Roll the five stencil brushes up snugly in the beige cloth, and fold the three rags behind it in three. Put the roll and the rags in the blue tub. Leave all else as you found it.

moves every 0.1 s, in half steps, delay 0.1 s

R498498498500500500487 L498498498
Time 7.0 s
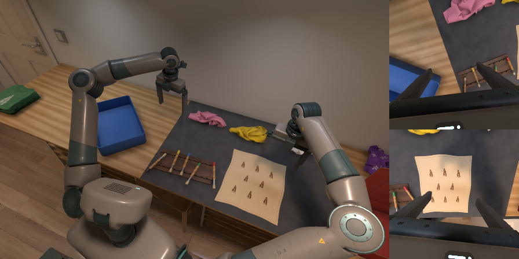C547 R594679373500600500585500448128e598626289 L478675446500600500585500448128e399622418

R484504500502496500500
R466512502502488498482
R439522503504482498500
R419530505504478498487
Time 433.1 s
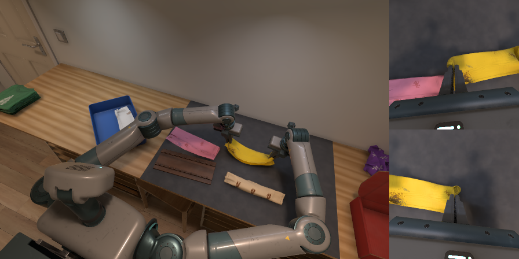C547 R605713402502595531592511462003e592669298 L553713425523595522589489456005e454665407

R451446511500504500500 L448448518500504500500e458474532
R443440510500504500500 L439440522500504500500e452466535
R438436511500504500500 L433436523498504500500
R434440511 L431440525498504500500
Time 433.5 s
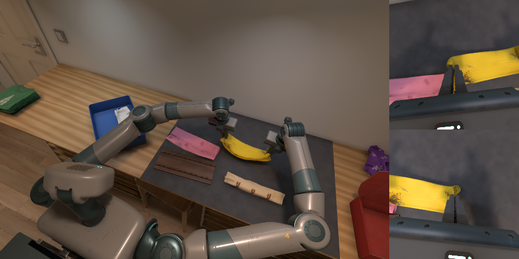C547 R598706403503595532591511460003e591665300 L546706428523595522588489454005e447661413

R430444515500504502500e489466527 L427444526500506500500
R422456518500506502500 L420456530500506500500
R411466521500508500500 L410468534500506502500
R401474525500508500500 L401474540500506502500
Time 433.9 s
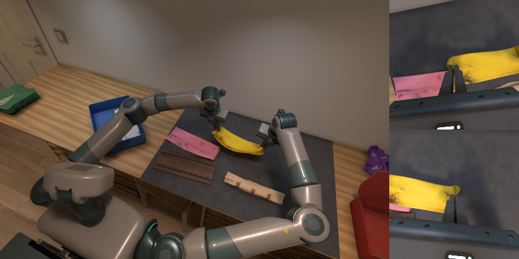C547 R588697406503595532590511458003e590660304 L535697433524595521587488451005e437657420

R392478529500508500500 L395478543500508502500e408498552
R386480530 L389480544500508500500e402498552
R380480531500506500500 L385482544500508500500
R376482531500508500500 L382482546500508500500
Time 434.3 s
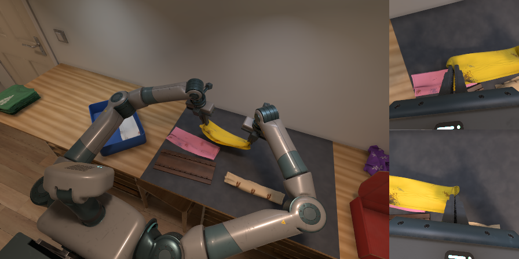C547 R571693410505595531588511454003e587656310 L519693439525595520585489448005e421656429

R374482533500508502500 L380482547498508502500
R372484534500508502500e464462575 L380484547498508502500
R372484534500508502500 L378486549500508502500
R370486534500508500500 L378486549500508500500
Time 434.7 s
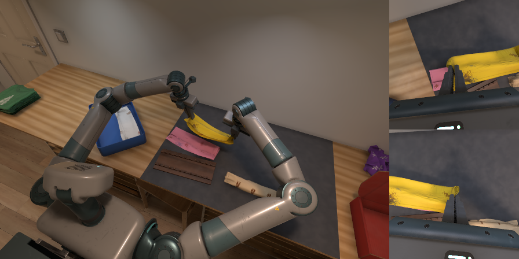C547 R552691415506595531586511450003e583651321 L501691447526595518582488444005e404657436

R370486532500508500500 L378486549500508500500e391510520
R370488532500508500500 L382488548500508500500e396510515
R372490530500508500500 L384490548500508502500e398510509
R374492529500510500500 L386492546500510502500
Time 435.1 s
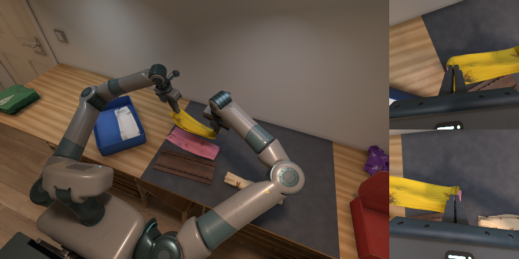C547 R531689421508595530583511446003e575644334 L481689455527595517580488441005e385659440

R374496527500512500500 L390496546500512502500
R375496525502514502500e425466578 L392496547500514500500
R373498524502514502500 L395498545500516500500
R373498522502516502500 L395498545500516500500
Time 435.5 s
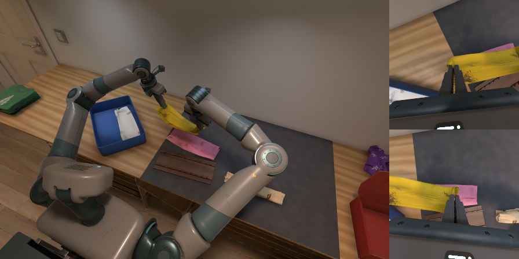C547 R511688426510595530580510441003e564639347 L464688463528595515576488436005e370661440

R373498522500516500500 L395498545500516502500
R373498520500516500500 L395498545500516502500
R375500521500516500500 L397498545502516502500
R375500519500514500500 L399498543502516500500e431512486
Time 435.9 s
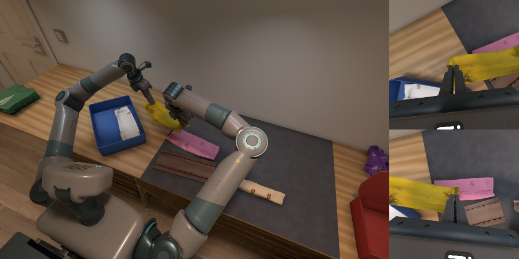C547 R490688430512595529574511434003e549633359 L446688470529595512570488429005e356664439

R377498517502514500500 L401498542502516500500e435510485
R379498517502514502500 L403498540500516500500e443510486
R382498515502516502500 L407498538500516500500e451508487
R386502514500516502500 L412500535500514502500
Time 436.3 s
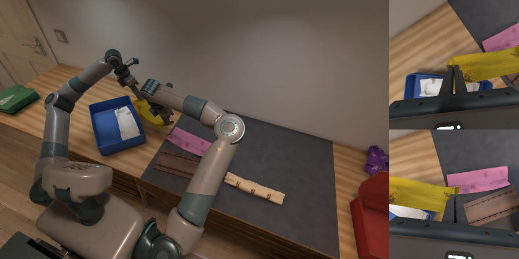C547 R470688433515595528568510428003e532630369 L430688478530595510563488423005e345666437

R388504510500516500500e387490540 L416504531502514502500
R386508508502516500500e385494536 L416508529502516502500
R385512508502516500500e384498534 L417510527502516500500
R385514506502516500500 L417512525500516500500
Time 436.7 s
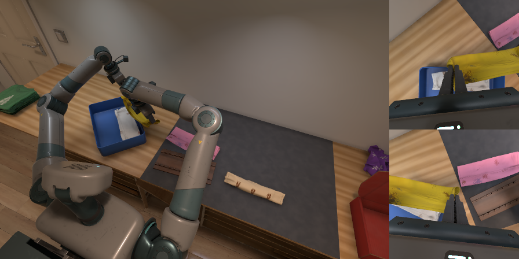C547 R451689435517595526562510422003e514628375 L416689484530595508557489418005e337668434

R389514506502516500500 L421514524500516500500
R395514505502514502500 L427514522500516500500
R405514504502514502500 L433514521502516500500
R417512501500514502500 L442512518502516502500
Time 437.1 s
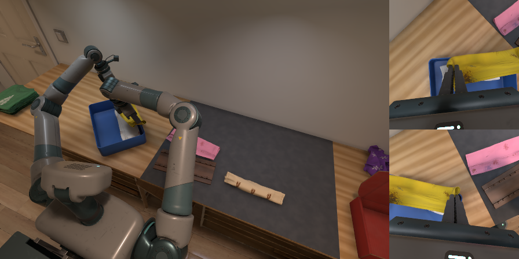C547 R433692437519595525554511417003e495628380 L402692488531595505549488414005e331670432

R432510501500514500500 L450510513502514502500
R456506499500512500500 L467504506500510502500
L484500502500506500500
hold
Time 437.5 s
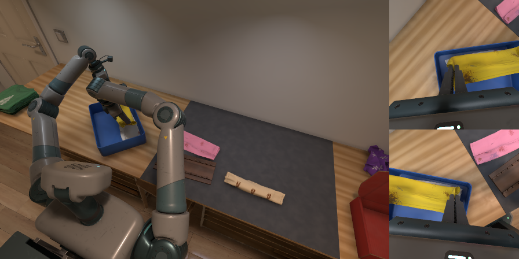C547 R421694437521595523548510413003e482630381 L394694491531595503542489410005e328671430

hold
hold
hold
hold
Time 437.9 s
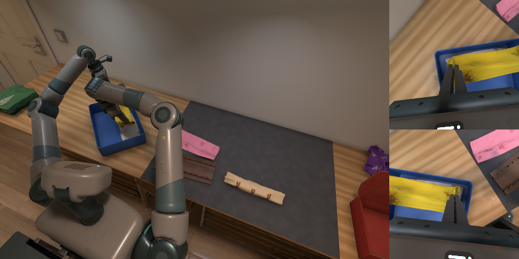C547 R420694437521595523547511412003e481631381 L393694491531595502541489409005e328671430

R500498496
R503500494 L505496494
R505500494 L507496495
hold
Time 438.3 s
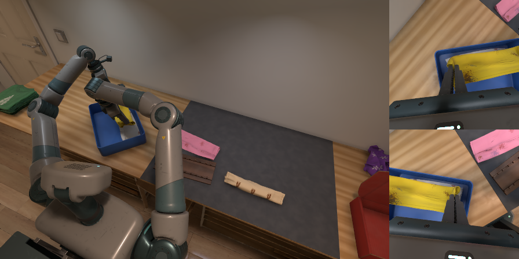C547 R420694437521595523547511412003e481631381 L393694491531595502541488409005e328671430

R502498496
hold
hold
R500514496500502500500 L502514496500502500500
R502534496502504500500 L506534499500504500500
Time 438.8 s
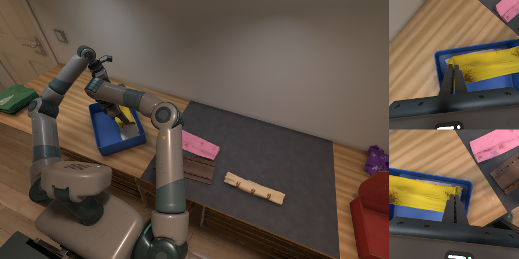C547 R420694437521595523547511412003e481631381 L394694491531595502541488409005e328671431

R502556498 L510556501500506500500
R502570498500506500500 L512570501500506500500
R500576498 L512574501500506500500
R500574498500506500500 L510574499e490532497
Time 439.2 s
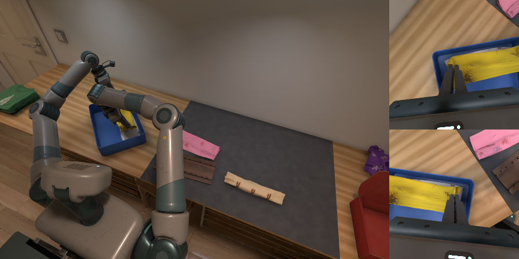C547 R420703437522595523544511411003e482634383 L395703491531595501538488408005e327675431

R500568496 L506566499
R500560496 L504558496
R500552496 L502552496
R500548498 L502548496
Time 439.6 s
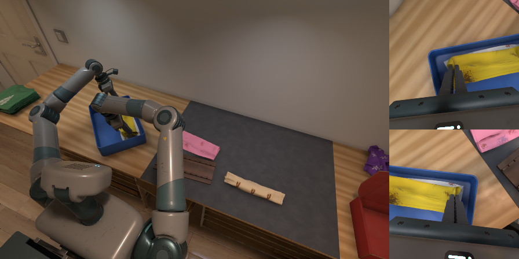C547 R420715437523595522543511410003e482639386 L396714492531595501537488408005e325680430

R500542498 L500542498500502500500
R502536496 L500534498
R500522496 L500520498
L500510496
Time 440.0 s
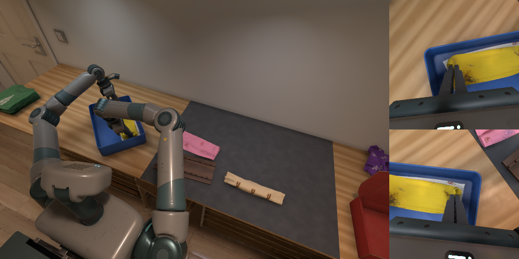C547 R420722437522595522543511410003e482643387 L396721492532595500537488408005e324683429

hold
hold
hold
R505500492500500500515 L500498502502500500513
R507500489500500500533 L497498508502500500531
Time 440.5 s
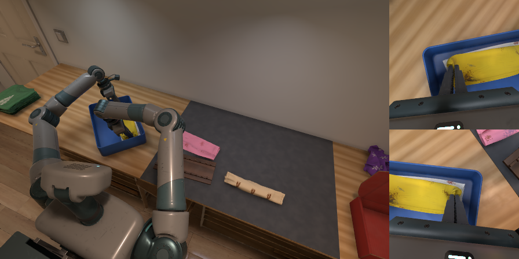C547 R420722437522595522543511410003e482644387 L396722492531595500537488408005e323684429

R508500485 L495498511
R508496483500500500503 L495496511500500500500
R504490484 L493488509
R502480486 L493480505500500500504
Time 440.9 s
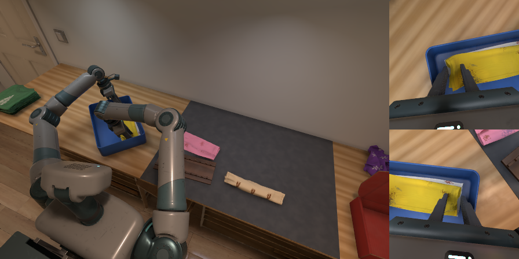C547 R421723436522595522543511410038e483643387 L395722493531595501537489408036e324684429

R499470490 L494470501
R497460490 L494462497
R495448491 L494446495
R493434491500500500503 L493432493
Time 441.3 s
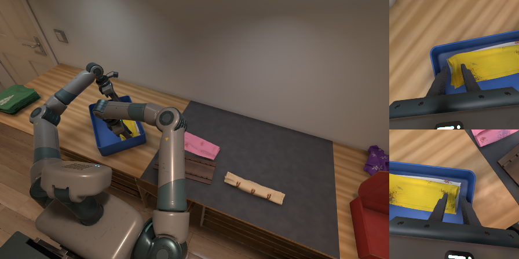C547 R421719434522595522543511410038e484641386 L394718494532595501537488408040e325683430

R491422493e484462480 L493420491
R489416493 L491416489e513460505
R489420495 L491418487e512462503
R490430495 L491428487e508464501
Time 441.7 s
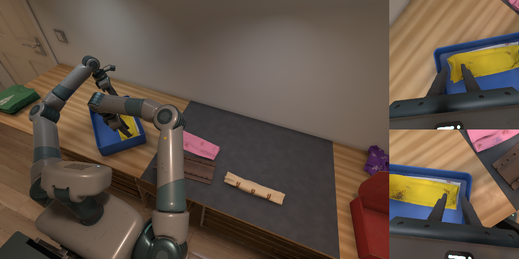C547 R419708433522595522543511410041e482635383 L393707494532595501537488408040e326678430

R494452497 L495452491
hold
R498490498
hold
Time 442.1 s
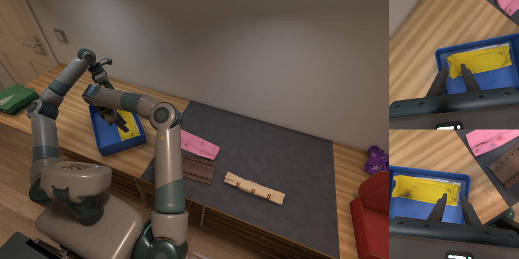C547 R418699433522595522543511410041e480631381 L392698492532595501537488408040e327673430

hold
hold
R523498494500496500500 L515496490500494500500
R547496491500490502500 L532496483500490502500
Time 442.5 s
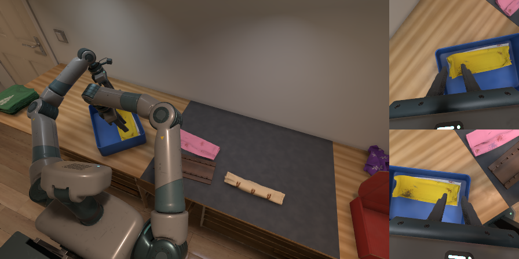C547 R418699433522595522543511410041e480631381 L392698492532595501537488408040e327673430

R578496490500486502500 L551496477500486502500
R598496487500484502500 L564496471500486502500
R614496486500484502500 L574496466500484500500
R623496483498484500500 L581496463500484500500
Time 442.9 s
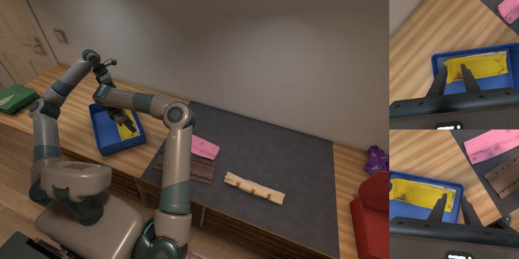C547 R430698432520595524549511414041e492630381 L399698489530595503544489411040e328673431

R629496482498486500500 L585496459500484500500
R635496480498486500500 L589496457500484500500
R635496480498484502500 L589498457498484500500e540496516
R635498480498484502500 L589498457498484500500e544492517
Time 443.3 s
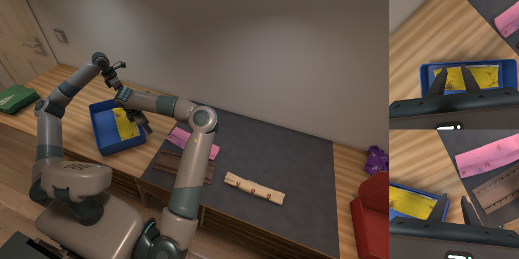C547 R450698430517595525557511418041e513630377 L413698483530595506552489415040e333673433

R631500480498484500500 L592498454498484502500
R629504480498484500500 L594500452500484502500
R627508480498482500500e613526444 L598504448500482500500
R629510478498482500500 L600506449500482500500
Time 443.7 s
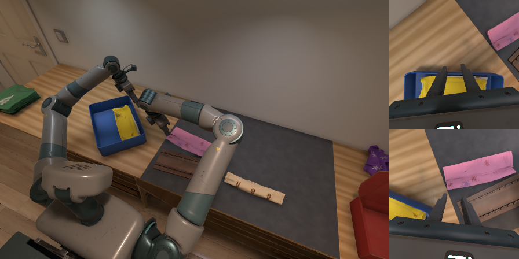C547 R472698427514596525564511424041e534633369 L428698477528596508560489420040e340672436

R631512478500482500500 L605506445498482500500
R631512478500482500500 L605506445498482500500
R629514478498482500500 L605508445498482500500e583490517
R627516478498482500500 L603508445500482500500e579486513
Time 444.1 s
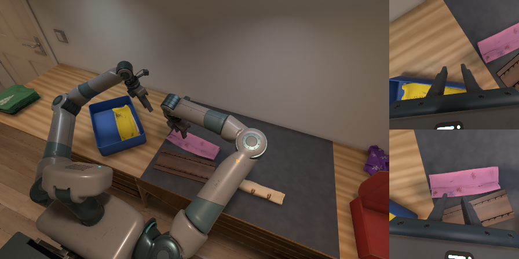C547 R493701425511596527572511431041e552638359 L444700469527596510568488427040e351671439

R623518477498482500500 L600510447500482500500e581486511
R619520479500482500500 L596512448500482500500e585492509
R611530480500484500500 L592526452498482500500
R601542481500484502500 L585542455498484500500
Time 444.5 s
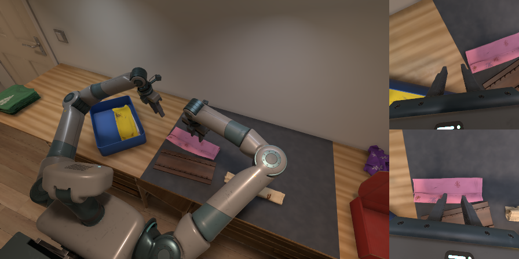C547 R512704422508596527578511439041e567645347 L461702461525596513575489435040e364669441

R593554482498484502500e555552442 L581560459498486500500
R588560483498486502500 L577568462498486500500
R578558484498486500500 L568566465498486500500
R564550485500486500500 L556558470498486502500
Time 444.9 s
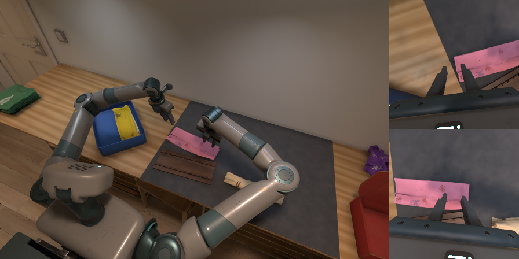C547 R528713419504596526583511446041e577653336 L474711454524596513580488441040e376672442

R541532490 L534538480
L517520488500494500500
hold
hold
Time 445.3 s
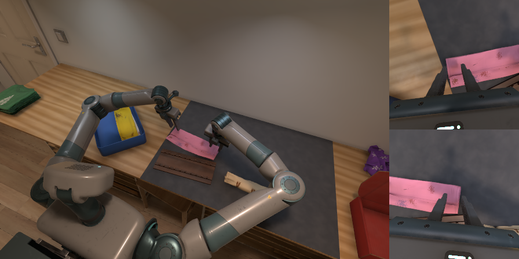C547 R535718418502596527586512450041e581659330 L480717451522596514583489446040e383675442

hold
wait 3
R496498500 L496498500
R496498502
L496498500
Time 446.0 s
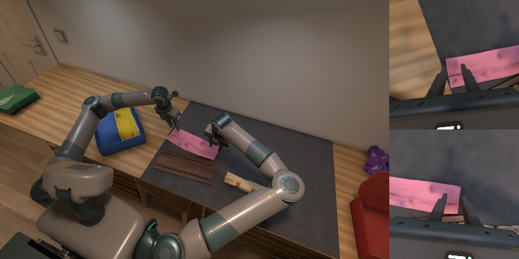C547 R535718418503596527586511450041e582659330 L480718451523596514583488446040e383675442

hold
hold
hold
R498508498 L496510500
R500518496 L494522499
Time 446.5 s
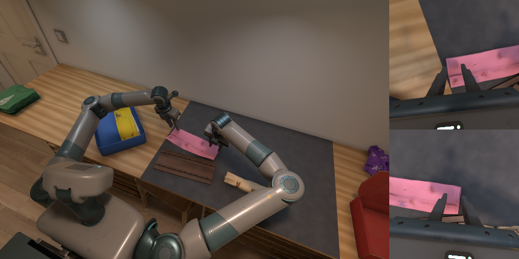C547 R535718418503596527586511450041e581659331 L480718451523596514583488446040e383675442

R500530496500498502500 L492534497500502500500
R502534496 L490538497
R500534496 L492538497
R500532496 L494534497
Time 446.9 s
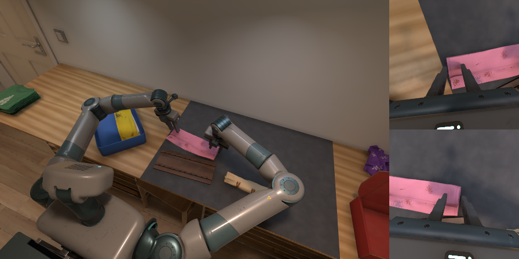C547 R535723418502596527586512451041e582661330 L479723451523596514583489446040e382678443

R498528498 L498526498
R498522498 L498522498
R498514500
hold
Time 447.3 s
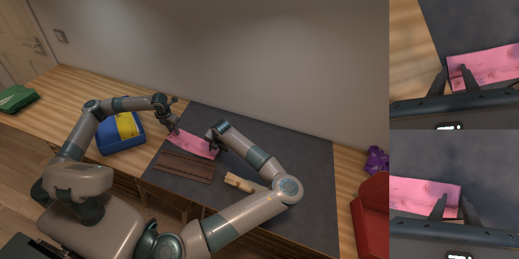C547 R535728418502596527586512451041e583664330 L479728451523596514583489445040e381681443

hold
hold
R496502500500500500493 L500504498500500500494
R494502501500500500487 L502504496500500500488
R492502503 L505502494
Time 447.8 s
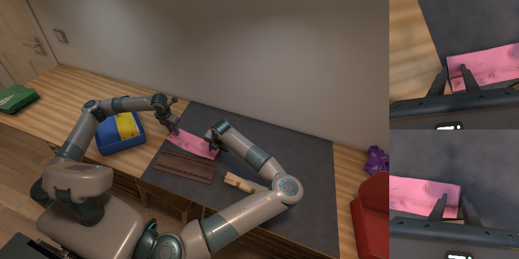C547 R535728418502596526586512451034e583664330 L479728451523596515583489445034e381682443

R491500505500500500494 L509502493498500498493
R489500505 L509502493498500498500
R489500505502500500493 L509502493498500498494
R489500505 L509502493
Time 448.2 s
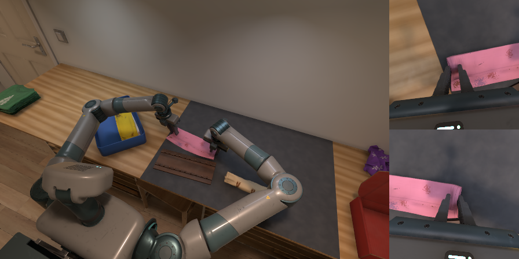C547 R534728418502597526586511451022e582664331 L479728451522596514583489445022e382682443

R492500503500500500494 L509502493500500498493
R491500505 L509502493
R491500505500500500494 L507502495500500500495
R489500505500500500494e495496510 L507502495500500500495
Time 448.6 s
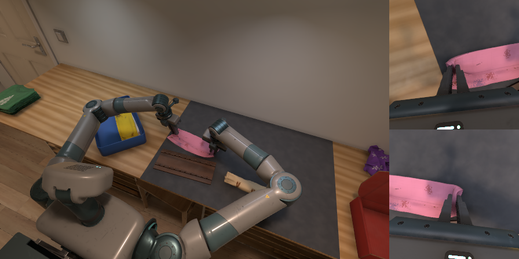C547 R533728419502596526586511451013e582664332 L481728450523596514583488445010e383682443

R489500505502500500494e495494508 L507502495
R492500503502500500494
R494500501500500500494
hold
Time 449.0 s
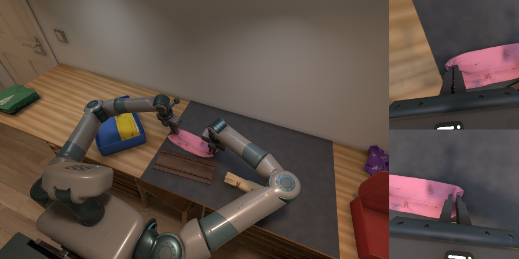C547 R532728420502596527586512451011e581663333 L482728449523596515583489445003e384682442

hold
R498500500
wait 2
R498488500 L500492498
R498476502 L500480498
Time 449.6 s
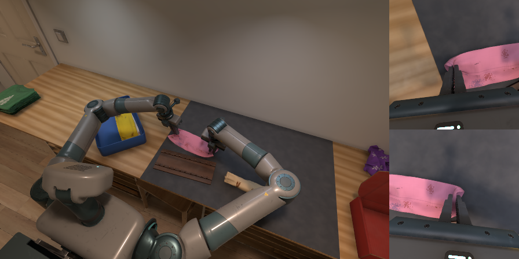C547 R532728420502596526586511451011e581663334 L482728449523596515583489445003e384682442

R498460502 L500462498
R496450502 L498448500
R496442502 L498442500e502466498
R496442502 L498444500e508462497
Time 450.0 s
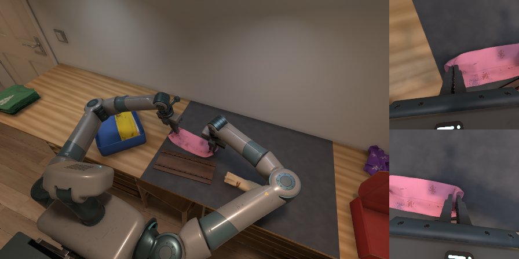C547 R532723420502596526586511451011e580661334 L482724449523596514583488445003e385679442

R496448502 L498448500
R498456502 L498458500
R498470500 L498470500
hold
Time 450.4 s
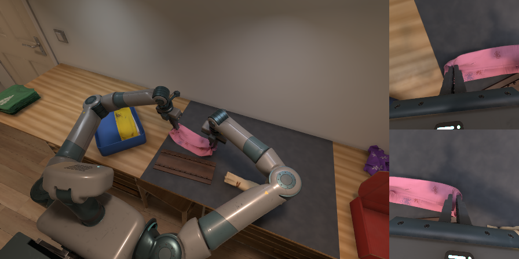C547 R531715421502596526586511451011e579657334 L482715450523596514583488445003e385673442

hold
hold
hold
hold
R498510498 L496508498
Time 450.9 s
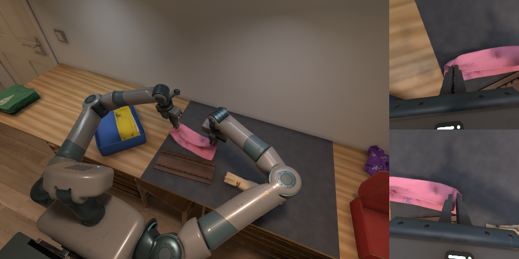C547 R532713421502596526586511451011e579656334 L482714450523596514583488445003e385672442

R498520496 L496520498
R499534494 L496534498
R499542494 L498542496
R497548494 L496548496
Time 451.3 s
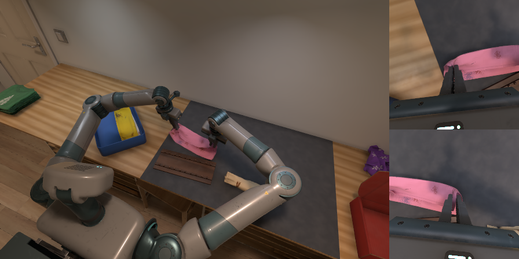C547 R532717420502596526586511451011e579658334 L482717450523596514583488445003e385674442

R497550494 L497550494
R498544496e506522501 L496546496
R496538496e504518502 L498538496
R498524496e502510502 L498524496
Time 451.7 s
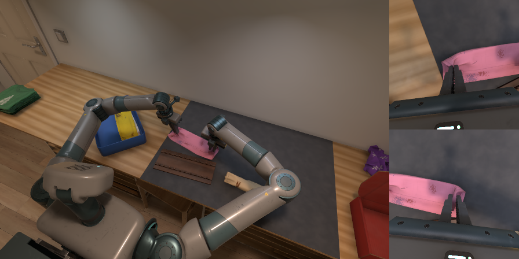C547 R531725420502596526586511451011e580662334 L482725449523596514583488445003e384679442

hold
hold
hold
hold
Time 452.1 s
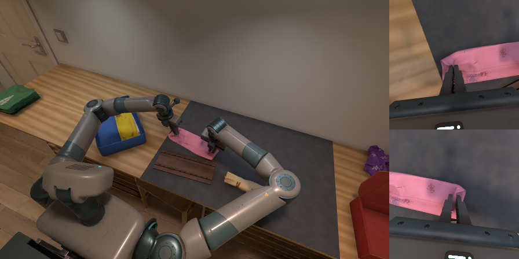C547 R531727419502596526586511451011e581663334 L482727449523596514583488445003e384681442

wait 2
R503498494500500500510
R509496491502500500525
R513496487
R514494485500500500500
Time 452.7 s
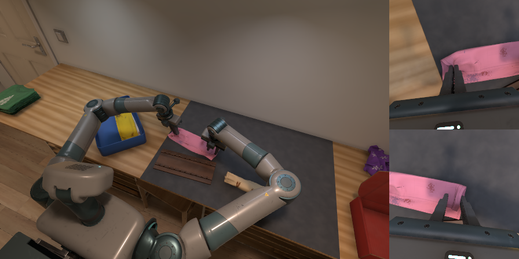C547 R532727419502596526586511451036e581663333 L482727449523596514583488445003e384681442

R508490485
R502484484498500498503
R496478483496502496500
R494474483497502494500
